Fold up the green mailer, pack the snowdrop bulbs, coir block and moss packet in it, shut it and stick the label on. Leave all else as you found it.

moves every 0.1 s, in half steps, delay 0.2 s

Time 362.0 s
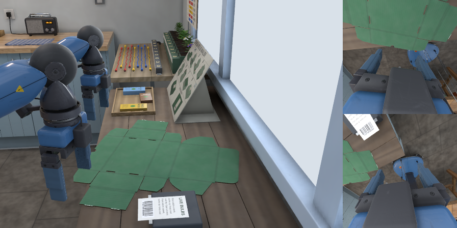C524 R450596383500600500479500402094e377557354 L441606488500600500479500402094e373572453

hold
B500502501
B502508504
B504517508
B505526511
B507534515
B508540518
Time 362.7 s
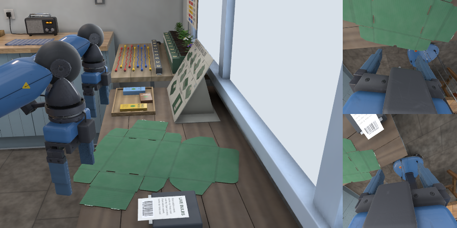C524 R451596388500600501481501402094e379557358 L441605493500600501481501402094e374572456

B509546521
B510551523
B511555525
B511558526
B511560527
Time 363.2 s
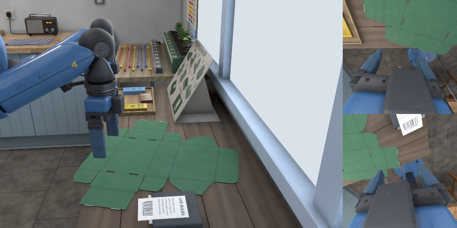C524 R461596423500600500488500401094e390557384 L442606527500600500488500401094e378572482

B511561527
B511561527
B511559526
B511555525
B510550523
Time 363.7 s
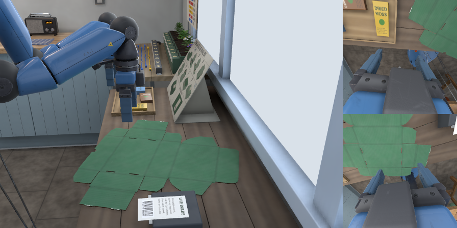C524 R469596469500600500499500400094e403557423 L440606571500600500499500400094e380572519

B509545521
B508539518
B506532515
B505524511
B504516507
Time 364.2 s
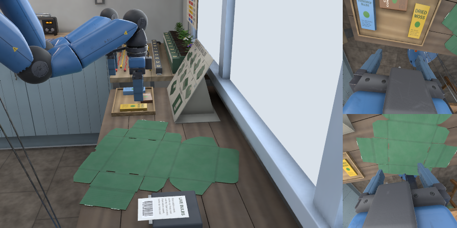C524 R472596505500600500507500400094e410557456 L435606604500600500507500400094e380572549

R499498493 B502508504
hold
hold
hold
hold
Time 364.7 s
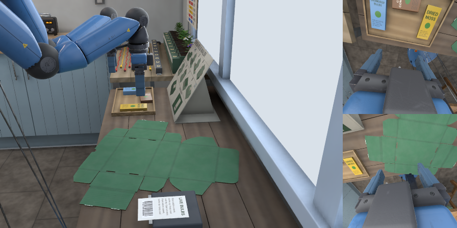C524 R472596513500600500509500400094e411557465 L433606611500600500508500400094e379572558

hold
hold
E488499
E461495
E428491
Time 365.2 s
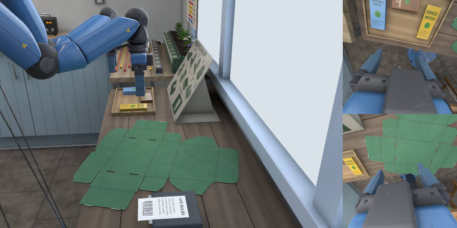C524 R472596513500600500509500400094e411557465 L433606611500600500508500400094e379572558

E401488
E390487
E401488
E430492
hold
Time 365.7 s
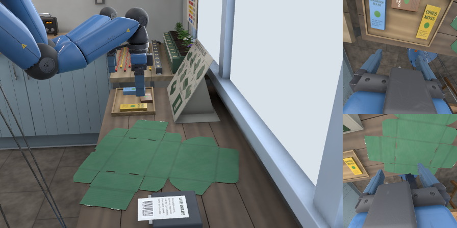C524 R472596513500600500509500400094e411557465 L433606611500600500508500400094e379572558

hold
hold
hold
hold
hold
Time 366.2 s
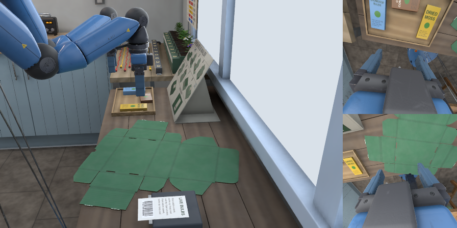C524 R472596513500600500509500400094e411557465 L433606611500600500508500400094e379572558

R497502497500500500486 L503502495500500500486
R485516480500504500500 L523512465498504500500
R473532460502506500500 L544526433499506498500
R467542450501508502500 L554530419499508498500
R466540448501508502500 L554530417499508498500
R467540452502508500500 L556530419497508495500
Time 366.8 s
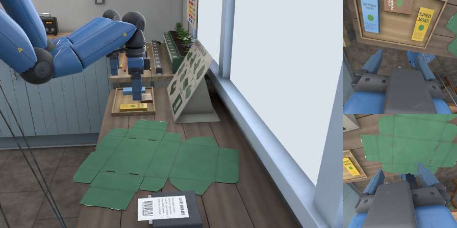C524 R469600509500600501506501400092e408561461 L438609604500600499506499400083e379572555

R466540454502508500500 L555532421497508495500
R466540454501508502500 L555532421497508497500
R466540454501508502500 L556532419497506497500
R467540452502506500500 L558530420497506495500
R467540452502506500500 L556530419497508495500
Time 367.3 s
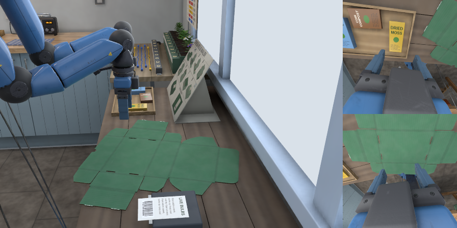C524 R460611495499600503498503400080e396569450 L454618582502600497498497400080e381573549

R465542450501508502500 L556530417497508495500
R467542452501508502500 L556530419497508497500
R467540452502508500500 L555530421497508497500
R466540454502508500500 L555530421497508495500
R466540454501508502500 L556530419497508495500
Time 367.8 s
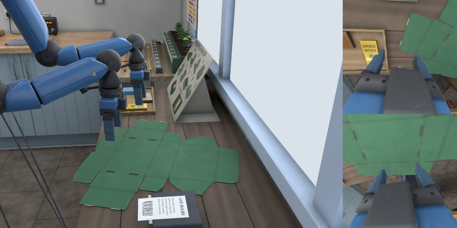C524 R451623482497600505491504400080e384574440 L469626559505600495491495400080e389571545

R467540452501508502500 L556530419497508495500
R467540452502508500500 L558530420497508497500
R467540452502506500500 L558530420497508497500
R467540452500506500500 L558530420497508495500
R470536457500508500500 L552528427499506496500
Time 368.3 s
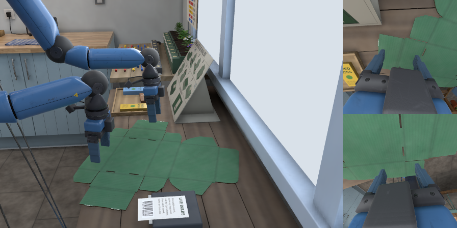C524 R442634469497600507484506402080e371576432 L485636537507599492484494402080e402565539

R480522474 L532514455499504498500
L512502486
R498500500
hold
hold
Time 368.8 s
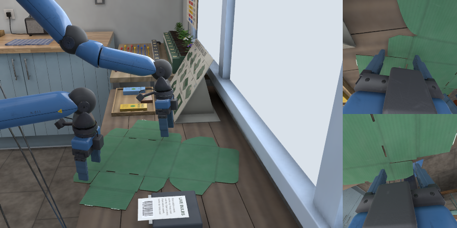C524 R436641460497600508479507402080e363576429 L495641522508599491479493403080e415557534

hold
hold
R500498498
R500498498
hold
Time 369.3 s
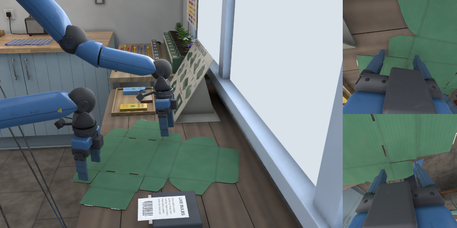C524 R436641460497600508479507402080e363576429 L495641523509599490479492403080e415557534

hold
R500514500 L499514498
R500526500 L499526496
R498524500 L500524498
R500516500 L500516500
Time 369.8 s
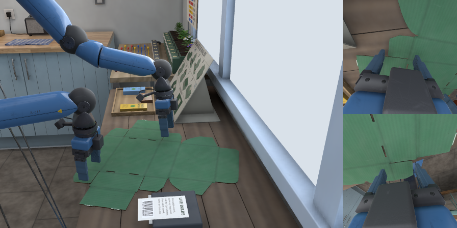C524 R436642460497600508479507402080e363576429 L495642523509599490479492403080e415556534

R504510501 L496508501
R508502502500498500500 L491502504502498499500
R512500501500494500500 L483502508500492500500
R516500496502488500500 L480502513500488500500
R518500492502484500500 L477502519500484500500
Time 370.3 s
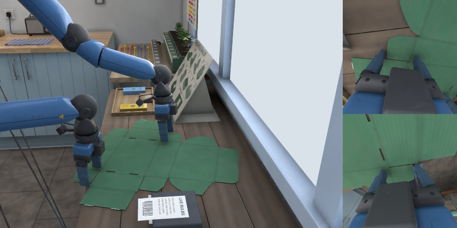C524 R437646460496600507480506402080e365576429 L494646523509599491479493402080e416556534

R519500490500482500500 L474502522500482500500
R519500488500480500500 L474502522500482500500
R519500490500480498500 L472502522500482502500
R517500492500482498500 L472502520500482502500
R516500494500484500500 L475500516500484500500
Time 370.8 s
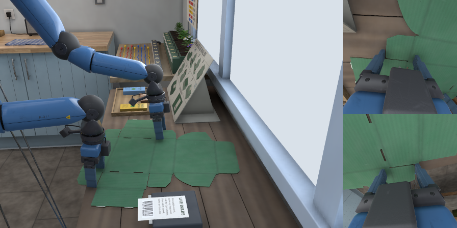C524 R441646458495600507494507400080e369576431 L488646527511599493494493400080e406563536

R514500495500488500500 L481500512500488500500
R509500496500492500500 L490500508500492502500
R500498494 L500498506
R494488490500496500500 L505490503500498500500
R490462498499488496500 L497464487500498498500
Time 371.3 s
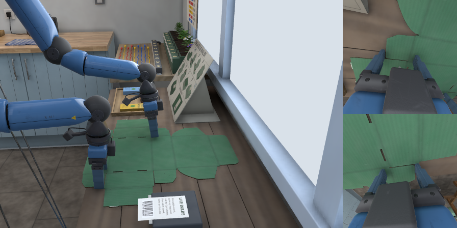C524 R445646457494600506507507400080e372576432 L482646531511599494506493400080e399567537

R492440508496474491500 L482444464503498497500
R489458520495456486500 L462466439505500495500
R487488528494442484500 L450498421508500494500
R486502530492434482500 L451518417508500494500
R488504530493434480500 L457522425506500493500
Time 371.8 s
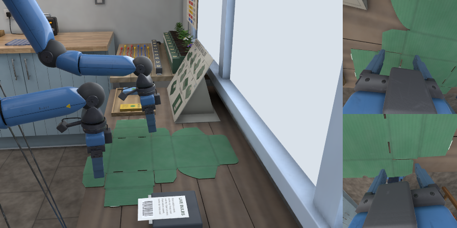C524 R443637458500600504527504404080e367576430 L479638525513599496508495400080e393570535

R490504531493434480500 L472528447
R490504532492436482500 L486532474500500498500
R489502534492436482500 L494532490
R487502534493434480500 L497528497500500500500
R488502532495434480500 L498522500
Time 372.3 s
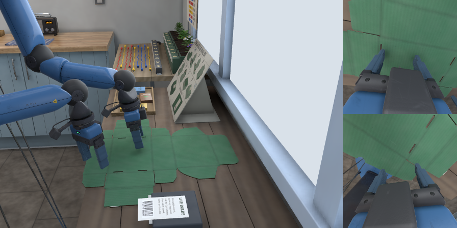C524 R440638466517599501577488438080e360576426 L470645508518598501508500400080e384572530

R490506532494436482500
R495518528494444484500
R496528522495456486500
R499520512498476493500
R501506504
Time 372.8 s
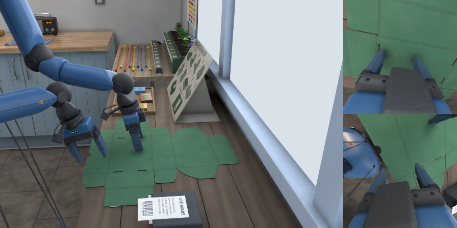C524 R436640475532594509595469493080e355575421 L470646508518598502508500400080e385572530

hold
hold
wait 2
R504502499
R506502500
R506502500
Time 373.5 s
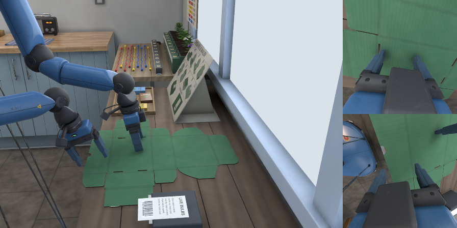C524 R435642477534593512594466504080e355574420 L470646508518598501508500400080e385572530

hold
hold
R511518499502498500500
R517534498 L500520500
R521524499
R520506501
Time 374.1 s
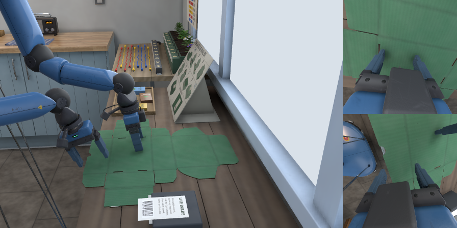C524 R436644477533593513594466504080e355575421 L470646508518598501508500400080e385572530

R515488500503500497500
R511476499506500493500
R513464499507502489500
R518458501509502488500 L498520500
R524458502510502492500
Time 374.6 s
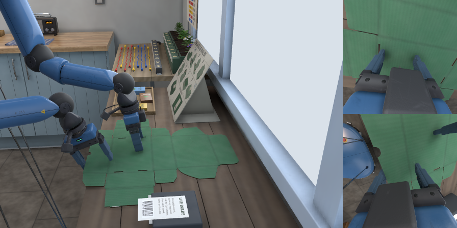C524 R439644476535592515593464504081e356575422 L470646508518598501508500400080e385572530

R532458502511502497500
R542462505
R548466504506500500500
R550470496
R554476489
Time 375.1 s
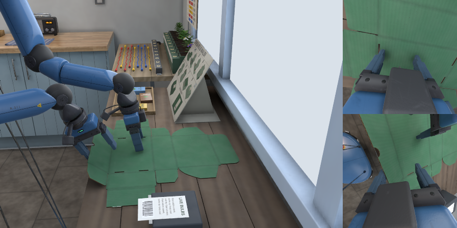C524 R444634476540589521591459500081e354575422 L470646508518598501509500400080e385572530

R556486492
R560496499
R559510503
R557522504
R550530505
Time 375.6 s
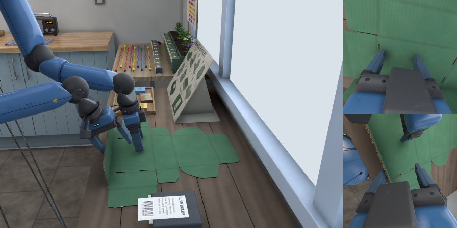C524 R457629476539589523592460499081e362576428 L470646508519598502509500400080e385572530

R543536503
R532538502
R523538500
R523542500
R521544499
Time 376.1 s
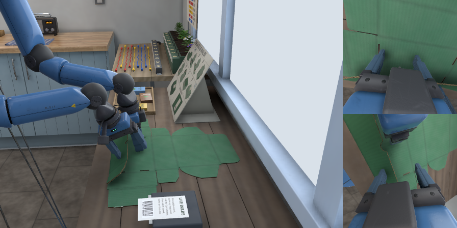C524 R467635476538589523592461499081e372576432 L470646508519598502509500400080e385572530

R518542501
hold
hold
R515532500
R511510499
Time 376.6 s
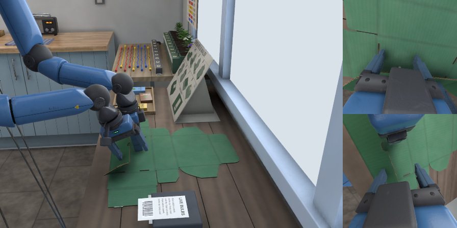C524 R468636477537590523593462499080e375576433 L469646507519598502508500400080e385572530

R504482499
R490456499
R471446499
R452468496
R441494495
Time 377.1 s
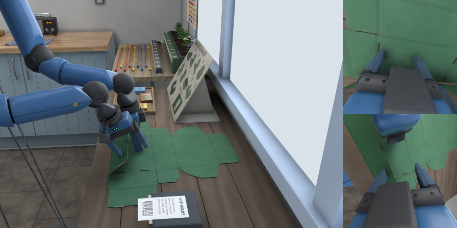C524 R467632476539589523592461499080e372576432 L469646507518598501508500400080e385572530

R435508496
R438516490500500502500
R460534463498498516500
R485552436494494531500
R497560423492492539500
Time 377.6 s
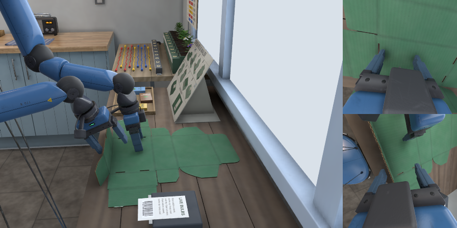C524 R451629474540589522591460499080e357575425 L470646507518598501508500400080e385572530

R498554427493492537500
R499532454496496524500
R502510484
R502502499
hold
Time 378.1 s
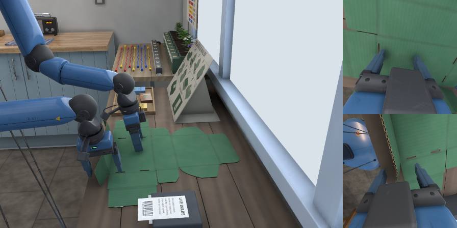C524 R448642457512597519599487506080e364576430 L470646507518598501508500400080e385572530

hold
hold
R504502501
R504504501
hold
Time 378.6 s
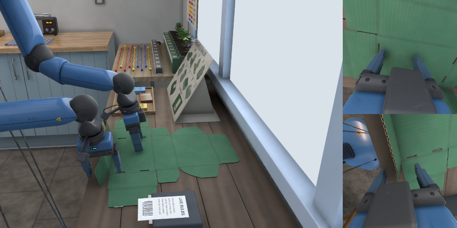C524 R448642457512598519599487506080e364576430 L470646507518598501508500400080e385572530

R504502501
hold
hold
R509502498500496500500
R518504492500494500500
R540508481500496502500
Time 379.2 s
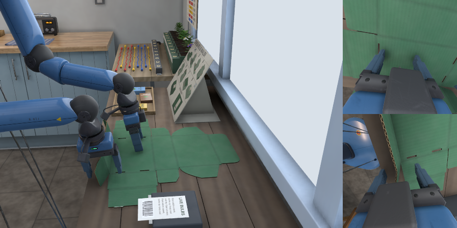C524 R448642457512598519599487506080e364576430 L470646507518598501508500400080e385572530

R558510474499498506500
R565506479498498508500
R562500491499498506500
R554496506499500506500
R549496517500500508500
